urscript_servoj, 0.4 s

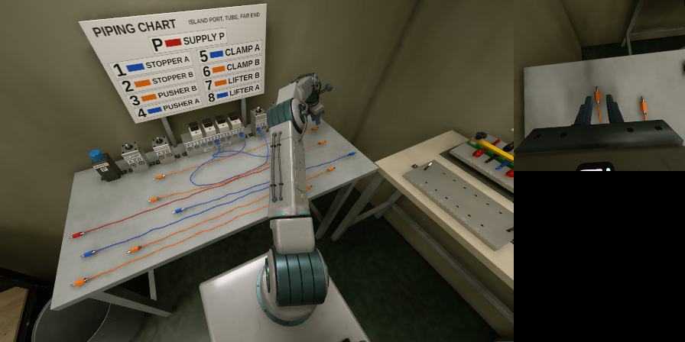R joints 21 65 -38 47 16 60 49, 630 -488 63, -1 -42 -91, -100 1 1, 25. Torso joints 480. Base. Head -24 49. Camera -5 117 638, 60 -27 -76, -41 -91 0
servoj([0.3615, 1.1283, -0.6675, 0.8202, 0.2730, 1.0440, 0.8620])
rq_move(197)
set_torso([0.480])
set_base([0.000, 0.000, 0.0000])
set_head([-0.4212, 0.8593])

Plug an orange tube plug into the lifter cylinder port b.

servoj([0.3734, 1.1573, -0.6625, 0.7853, 0.2771, 1.0385, 0.8715])
set_base([0.000, 0.000, 0.0006])
